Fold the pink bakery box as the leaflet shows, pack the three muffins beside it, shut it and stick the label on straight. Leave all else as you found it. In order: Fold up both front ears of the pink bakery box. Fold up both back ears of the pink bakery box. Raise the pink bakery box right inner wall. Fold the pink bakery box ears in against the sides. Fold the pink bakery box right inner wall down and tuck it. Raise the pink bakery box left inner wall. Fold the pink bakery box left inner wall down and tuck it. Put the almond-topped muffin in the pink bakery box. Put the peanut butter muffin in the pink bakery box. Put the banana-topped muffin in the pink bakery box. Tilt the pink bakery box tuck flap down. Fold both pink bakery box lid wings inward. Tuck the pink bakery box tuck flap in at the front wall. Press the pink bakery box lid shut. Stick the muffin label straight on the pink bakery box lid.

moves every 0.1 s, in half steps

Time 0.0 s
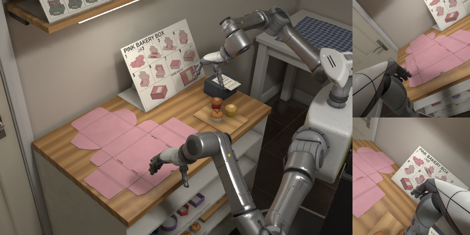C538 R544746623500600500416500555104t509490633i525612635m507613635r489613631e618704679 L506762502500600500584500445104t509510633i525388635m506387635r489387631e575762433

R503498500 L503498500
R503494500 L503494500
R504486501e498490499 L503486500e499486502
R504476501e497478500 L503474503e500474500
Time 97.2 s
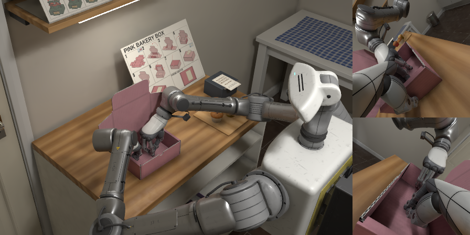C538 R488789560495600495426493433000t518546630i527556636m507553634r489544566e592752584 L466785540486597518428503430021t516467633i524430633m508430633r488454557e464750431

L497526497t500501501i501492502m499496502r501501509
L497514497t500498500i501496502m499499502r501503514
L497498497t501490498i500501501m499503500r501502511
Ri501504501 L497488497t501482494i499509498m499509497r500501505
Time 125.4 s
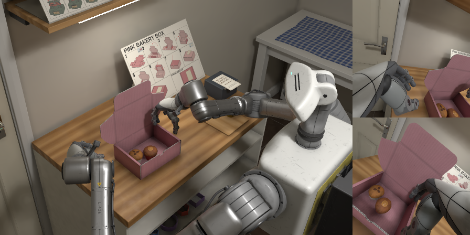C538 R500760564499600501424498565075t511506634i526596635m507597635r489543571e591749585 L442748513547564561579500439029t515472634i526426635m507426635r490457571e470750389

R611494569502498501500
R614498566502498501500
R612500568
R610502571502498501500
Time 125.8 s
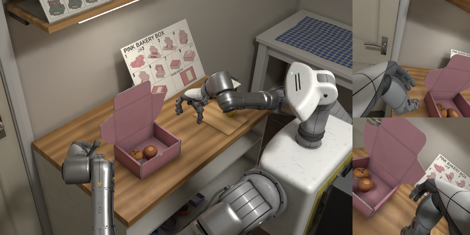C538 R526759581497600502423496564075t511506634i526596635m507597635r489543571e618750593 L442748513547564561579500439029t515472634i526426635m507426635r490457571e470750389

R606504576e639480513
R602502578503498500500
R599502581
R598504582502500501500
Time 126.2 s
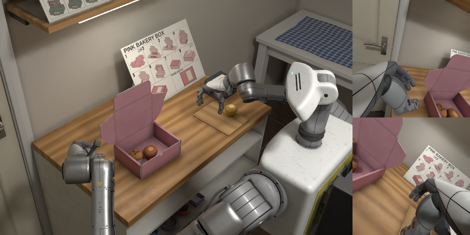C538 R548760598496600503422495563075t511506634i526596635m507597635r489543571e648745594 L442748513547564560579500439029t515472634i526426635m507426635r490457571e470750389

R597504584502500504500
R597504584503498503500
R591516582503498503500
R579534580
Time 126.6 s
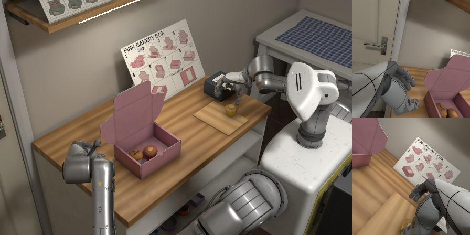C538 R567763617493600504422492562075t511505634i526596635m507597635r489543571e674736588 L442748513547564560579500439029t515472634i526426635m507426635r490457571e470750389

R556536561502500501500
R526520529
hold
hold
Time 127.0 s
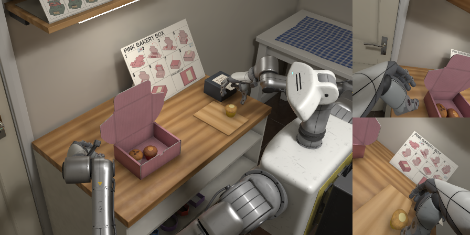C538 R572767623493600505422492561075t511505634i526596635m507597635r489543571e681735584 L442748513547564560579500439029t515472634i526426635m507426635r490457571e470750389

hold
hold
hold
R500498497
hold
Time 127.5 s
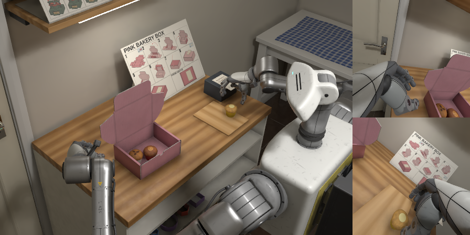C538 R572767623493600505422491562075t511505634i526596635m507597635r489543571e681735584 L442748513547564560579500439029t515472634i526426635m507426635r490457571e470750389

hold
hold
R501532498t500502500i500498500m500499500
R501564498t500506500i500496500m500497500r500500499
R501570498503500500500t500502500i500498500m500499500r500500501
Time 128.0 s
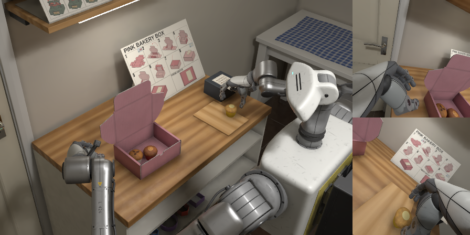C538 R572774623493600505422492562072t512507634i526595635m507596635r489543571e681740582 L442748513547564560579500439029t515472634i526426635m507426635r490457571e470750389

R503556500i500499500
R501532498t500500499i500499500m500498500r500500501
Rt500501500
Rt500501500
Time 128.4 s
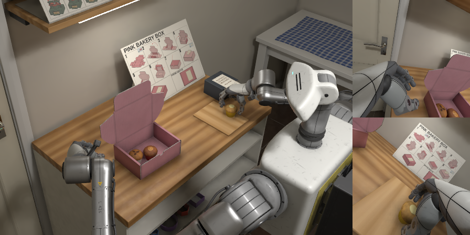C538 R572782623493600506422491561068t512509633i526593635m507594635r489543572e680745580 L442748513547564560579500439029t515472634i526426635m507426635r490457571e470750389

Rt500502500i500498500m500499500
Rt501505500i500495500m500496500
Ri500494500m500495500
Rt501505500i500495500m500495500
Rt501504500i500495500m500495500
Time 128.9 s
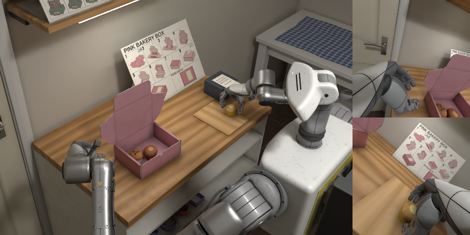C538 R572782623493600506422491561058t513514634i526587635m507589635r489543572e680745580 L442748513547564560579500439029t515472634i526426635m507426635r490457571e470750389

Rt501504500i500495500m500495500
Rt501504500i500495500m500495500
Ri500495500m500495500
Rt500501500i499500500m500499500
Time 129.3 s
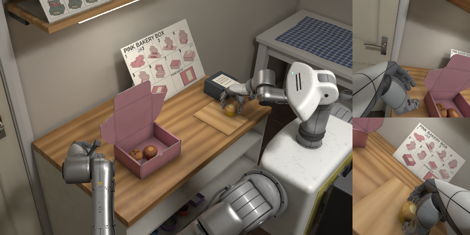C538 R572782623493600506422491561050t513516634i526581635m507583636r489543572e680745580 L442748513547564560579500439029t515472634i526426635m507426635r490457571e470750389

Rt500505500i499499500m500498499r500500498
Rt500509499i499498500m500497499r500500497
Rt500509499r500500497
Rt500509499i500495499m500495499r500500497
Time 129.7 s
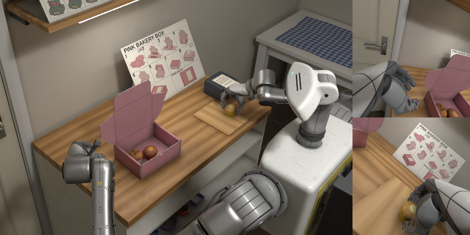C538 R572782623493600506422491561048t513518634i525582636m507584635r489543569e680745580 L442748513547564560579500439029t515472634i526426635m507426635r490457571e470750389

Rt500508499r500500497
Rt500508499i500495499m500494499r500500497
Rt500508499r500500497
Rt500508499m500496499r500501497
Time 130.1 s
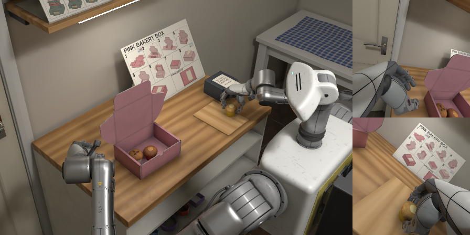C538 R572782623493600506422491561046t513519634i525580635m507582635r489543565e680745580 L442748513547564560579500439029t515472634i526426635m507426635r490457571e470750389

R501496498t500508499r500501497
R501484498t500509499r500501497
R501466496t500508499i500496500m499496499
R496426489t499508499r500501498
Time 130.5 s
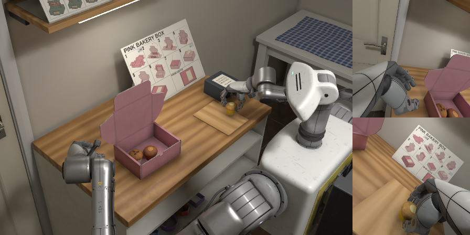C538 R572777622493600506422491562044t514520634i525580635m507581635r489545561e681743581 L442748513547564560579500439029t515472634i526426635m507426635r490457571e470750389

R486392476t499508499r500502499
R458404450t499508499
R430438428500502500500t499508499m500496500
R412468415t499508499i500496500
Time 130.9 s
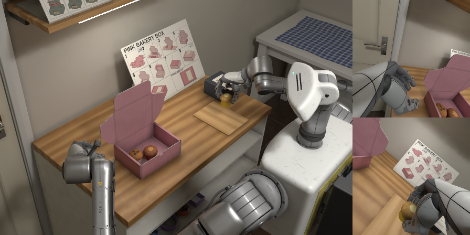C538 R561760611493600507422490562043t514520634i526579635m506581635r489547561e672737588 L442748513547564560579500439029t515472634i526426635m507426635r490457571e470750389

R404486412500502503500t499508499
R403494411t499508499m500495499
R404496409t499508499i500496499
R403496411502502501500t499508499
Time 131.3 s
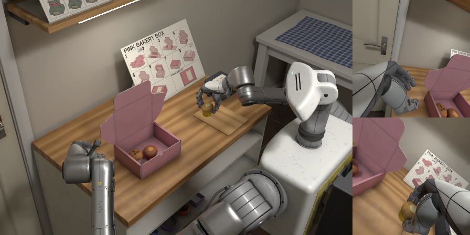C538 R540759591492599507423489563043t514520634i526578635m507580635r489547561e646747594 L442748513547564560579500439029t515472634i526426635m507426635r490457571e470750389

R400498417t499508499m500496499
R393498426t498509499
R388498435500502503500t498509499
R385498445t498508498
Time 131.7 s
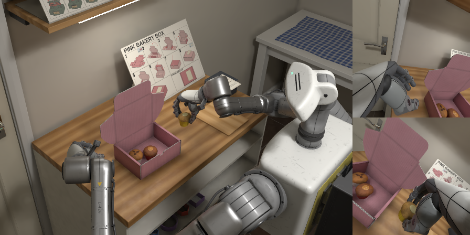C538 R515759576492599508425488565042t514521634i526578635m507580635r489547561e614752591 L442748513547564560579500439029t515472634i526426635m507426635r490457571e470750389

R383504454t498508498e379494471
R388524460t498508498e398496466
R401540466500500503500t498508499e421506461
R442530479t498508499e456508475
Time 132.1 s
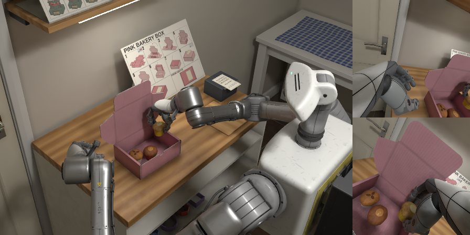C538 R492765567492599508425489565042t514521634i526578635m507580635r489547561e591752583 L442748513547564560579500439029t515472634i526426635m507426635r490457571e470749389

Rt498508499
R505500504t498508499
Rt498508499
Rt497508499
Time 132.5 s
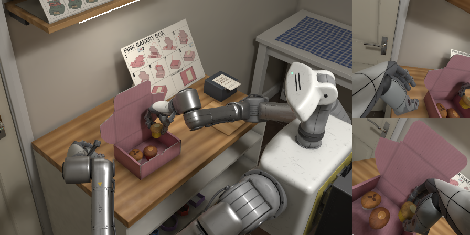C538 R492765567491599508425488565042t514521634i526578635m507580635r489547561e589752582 L442748513547564560579500439029t515472634i526426635m507426635r490457571e470750389

Rt497508499
R503500503t497508498
R505500504t497508498
R505500504500502500500t497508498
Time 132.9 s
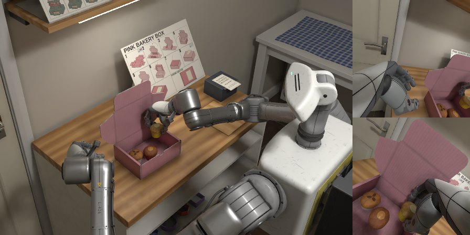C538 R492765568491599508425488565042t514521634i526578635m507580635r489547561e590752583 L442748513547564560579500439029t515472634i526426635m507426635r490457571e470750389

Rt497508499
Rt497508499
Rt497508499
R503514500t497508498
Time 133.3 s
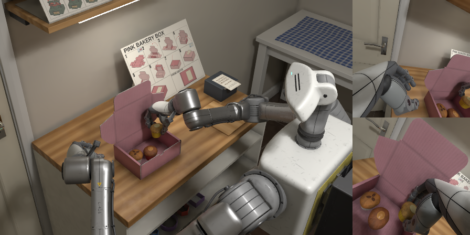C538 R492766568491599508425488565042t514521634i526578635m507580635r489547561e590752582 L442748513547564560579500439029t515472634i526426635m507426635r490457571e470750389

R503544500t497508498
R503564500t497508498
R503566500t496508499
R503554500t496508499
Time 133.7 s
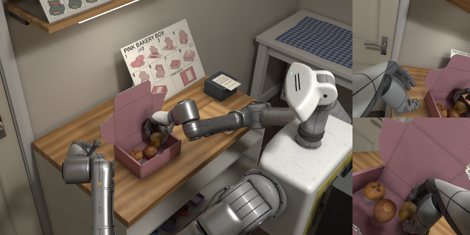C538 R492778568491599508425488566042t514521633i526578635m507580635r489547561e593758580 L442748513547564560579500439029t515472634i526426635m507426635r490457571e470750389

R503540500t496508499
R503522500t498504500i500498500m500498500
Rt500500499i500500501m500500501
R503500500i500501500m500501500
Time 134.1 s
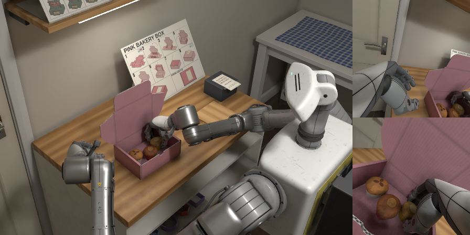C538 R492783568491599508425488565044t514520634i526579636m507581636r489547561e595761579 L442748513547564560579500439029t515472634i526426635m507426635r490457571e470750389

Rt500499500
Rt500499500i500501499m500501499
Ri500501500m500501500
Rt499495500i500506500m500506500
Rt498491500i500510500m500508500r500498505
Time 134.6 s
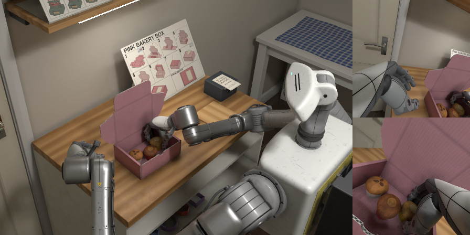C538 R492784568491599508425488565051t513517633i526583635m507585636r489546561e595761579 L442748513547564560579500439029t515472634i526426635m507426635r490457571e470750389

Rm500508500r500497507
Rt499496500i499505500m500504500r500497507
Rr500499506
hold
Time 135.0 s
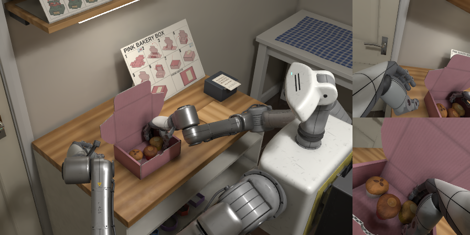C538 R492784568491599508425488565064t512511633i525590635m507591636r489543570e595761579 L442748513547564560579500439029t515472634i526426635m507426635r490457571e470750389

R503484500e497488507
R503458500r500500501e488476511
R507428495502500501500t501505501i500496500m500496500e481470513
R514400486503502503500t501508501i500493500m500493500e473464514
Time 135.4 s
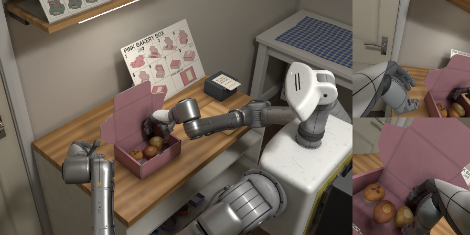C538 R492775567490599509425487565062t512512634i525590635m507590636r489543571e593757581 L442748513547564560579500439029t515472634i526426635m507426635r490457571e470750389

R515386481505504504500t502511500i500490500m500490500e463458511
R506382479503504503500t502510500i500490500e451450507
R498380477503504503500t500503499i500498499m500498499e442442502
R488380477505504504500t500498500i500499500m500499500e436438497
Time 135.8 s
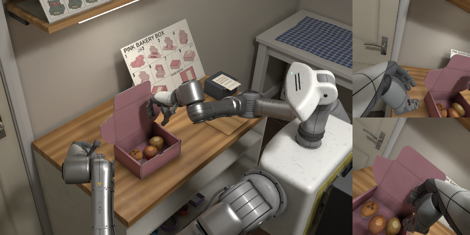C538 R492747562487598512428483567042t514522634i525579635m507581635r489543571e583747582 L442748513547564560579500439029t515472634i526426635m507426635r490457571e470749389

R481382482505504504500t500500501i500498500m500496500e436424500
R476384491505504504500t499500500i500500501m500499500e452390518
R468386505505504504500t500507499i500498500m500498499r500500499e472352534
R458392523503504505500t500503500i500498500m500498500r500500501e488334534
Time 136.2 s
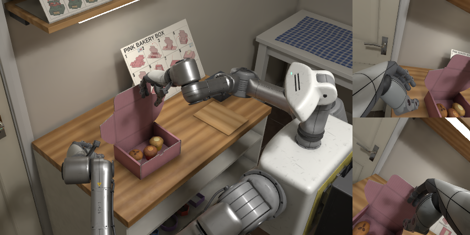C538 R485723562485598516431478569038t514524634i525578635m507578635r489543571e573723586 L442748513547564560579500439029t515472634i526426635m507426635r490457571e470750389

R448418542503504505500t500503500m500498500r500501500e500356523
R437460562503504505500t500506499i500496499m500497499r500501498e498418506
R448488558t500501500i500499500m500500501r501500500
R475500531t500498500i500501500m500500501r500499501
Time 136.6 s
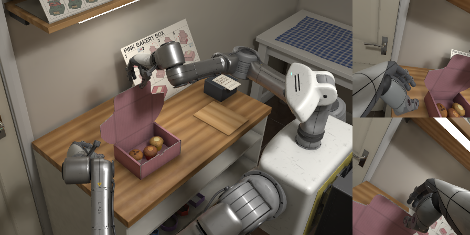C538 R473715572484597518433476570032t515528634i525575635m507576635r490544570e572703588 L442748513547564560579500439029t515472634i526426635m507426635r490457571e470750389

hold
hold
hold
hold
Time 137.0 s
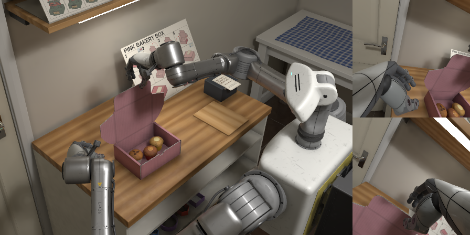C538 R473715572483597518433475570036t514524634i525577635m507576636r489543571e572703588 L442748513547564560579500439029t515472634i526426635m507426635r490457571e470750389

R501526506510500510500t500501500i500499500m500497499
R501548506519500521500t501504500i500496500m500494499
R504548501522500523500m500495500
R507534498524500522500t501504500i500496500m500496500
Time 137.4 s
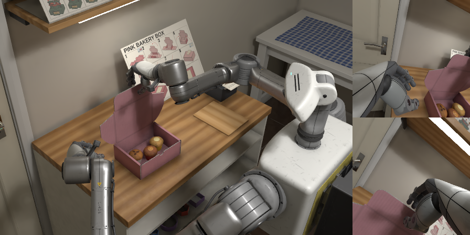C538 R472722574472592529437460566029t515527634i525574635m507572635r489543571e575711589 L442748513547564560579499439029t515472634i526426635m507426635r490457571e470750389

R507520495520500519500t500503500i500496500m500496500
R507508495517500517500t500503500i500496500m500495500e510518503
Rt500503500i500496500m500495500e506506502
Rt501504500i500496500m500495500
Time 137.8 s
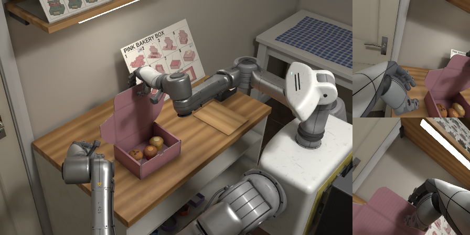C538 R473724573462584540442445560020t515531634i525568635m507566635r489543571e577715590 L442748513547564560579500439029t515472634i526426635m507426635r490457571e470749389

R503500500500500500500i500496500m500495500
R504498498503500503500t501503500i500495500m500495500
R513504490510500510500t501503500i500495500m500495500
R522510482519500518500t501504500i500495500m500495500
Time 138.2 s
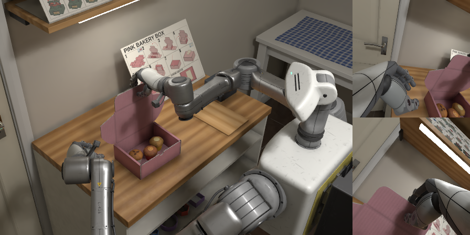C538 R474725572458579544445439557010t516535634i525563635m507560635r489543571e577716590 L442748513547564560579500439029t515472634i526426635m507426635r490457571e470750389

R525514479522500520500i500495500m500495500
R523516478524500522500t501503501i500495500m500496500e507528498
R523522478524500522500t500504499i499497499m500498499e505528497
R523528478524500522500t501515495i498491496m499493496r500501497e504530495
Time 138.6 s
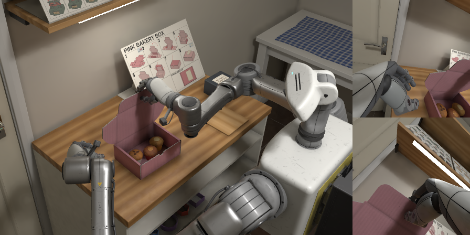C538 R478727568446562556457422545004t517539634i526562636m507557636r489543571e579722590 L442748512547564560579500439029t515472634i526426635m507426635r490457571e470749389

R521534481522500520500t502525489i497485493m499488492r500500497e503536493
R517538485520500519500t502525489i497484493m499485491r500500497e502534491
R510542490519500518500t502522490i497485494m498483490r500500497e500532490
R507546495517500517500t501519492m499482490r500500497e499532489
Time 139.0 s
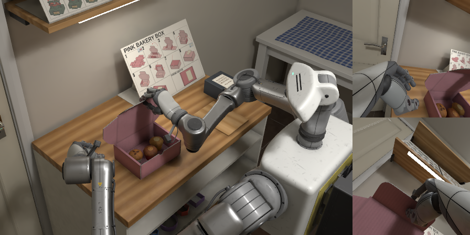C538 R482733564438544565470410532000t518546631i526559635m504559636r489544567e580728589 L442748512547564561579500439029t515472634i526426635m507426635r490457571e470750389

R503548500516500513500t502520491i496486495m503484492r500500497e499530489
R499544502514500511500t502521490r500501497e497528487
R497530503508500506500t502523489i497488495r500501497e498518490
Rt502519491i499491496m505487493r500500498e499512494
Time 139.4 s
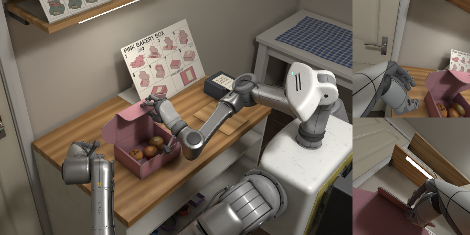C538 R482738564434532568477405523000t517543633i524558635m500559636r489544564e580732587 L442748512547564561579500439029t515472634i526426635m507426635r490457571e470749389

R500506503492502494500t501507498i500497499m503494498r500499501
R500494503486502489500t500499500i499500500m500499500r500499502
R499484502483500486500m498499500e501486506
R502476501483500486500i500500499m499500499e499478507
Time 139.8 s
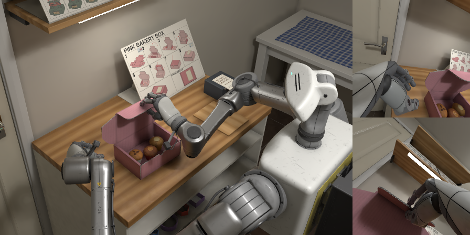C538 R481736564437543565470410531002t517542633i525560635m501560637r489543565e580731587 L442748513547564560579499439029t515472634i526426635m507426635r490457571e470750389

R507472498486500489500t500500499i500501499m500500499e498478506
R512468492488500490500t499497500i500504500m500504499r500500501
R523462478490500490500t499492501i500509501m500509500r500500503
R540460470488500490500t498488502i500511501m502512500r500500504
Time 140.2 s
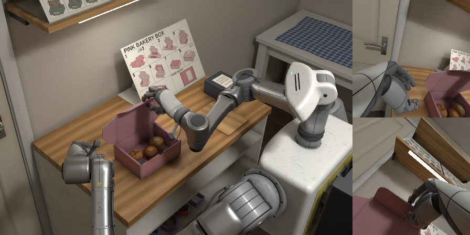C538 R485729561441553561463415538014t516537633i525567635m501567636r489543567e579728588 L442748513547564560579500439029t515472634i526426635m507426635r490457571e470750389

R558472493474496497500t498489501i500509500m503509500r500500504e533500519
R570486528461494507500r500500503e576514536
R575496548456492510500m503502500r500500502e604522540
R574500552453492511500e615522536
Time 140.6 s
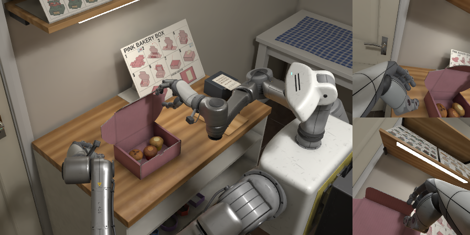C538 R499727566437566540463429559029t515528634i525573635m505574636r489543571e593730595 L442748513547564560579500439029t515472634i526426635m507426635r490457571e470750389

R567508554453492511500m502500499r500500501e624518531
R557518559454492509500e630514523 L502498501
R545526565454492509500m501500500e631514513 L498498522503496500500
R533536571454494509500e621508506 L495500545505492497500
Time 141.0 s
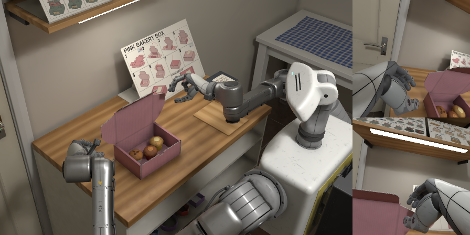C538 R509732578431571511462451579030t515528634i525573635m507574635r489543571e621733600 L441748516546563562580500440029t515472634i526426635m507426635r490457571e470750391

R522544574454494509500e607504499 L491500555507488495500
R512546574453492511500e589506492 L490498556508488496500
R499546571453492511500e566508492 L493500556507488498500
R487544570456492510500 L493500553507488498500
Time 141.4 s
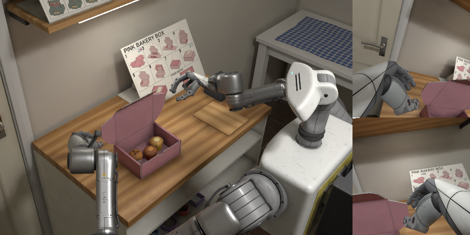C538 R510742592426565482460479589030t515528634i525573635m507574635r489543571e641734600 L439748529543558569585500447029t515472634i526426635m507426635r490457571e469756403

R473542568454492509500 L493500553507488495500
R467538563457494509500 L494498549507490495500
R477522538474498507500 L496498530504494498500
hold
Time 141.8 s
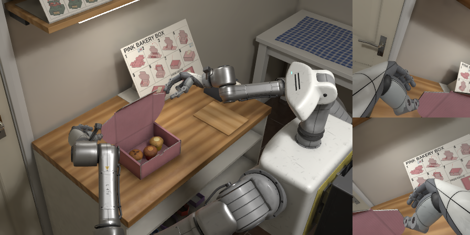C538 R505748603424554463457500590030t515528634i525573635m507574635r489543571e642735599 L437748538540555573588499452029t515472634i526426635m507426635r490457571e470760413

R500500497500500500500 L503496497502498501500
hold
hold
hold
